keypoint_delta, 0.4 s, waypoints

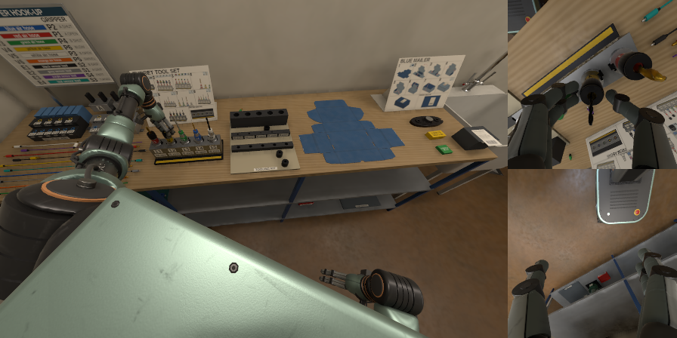R 308 690 -18, 0 100 1, -91 0 42, 126, tips 0 -75 146, 12 74 147, -12 74 147. L -417 571 585, 0 100 1, -85 0 52, 39, tips 0 28 146, 12 -28 147, -12 -28 147. Base. Head 24 57. Camera 737, 0 84 55, 100 0 0

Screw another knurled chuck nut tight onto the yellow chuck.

R500500500t500500500i500500500m500500500 L500500499495501451506500550t500500500i500500500m500500500 B500500500 E500500
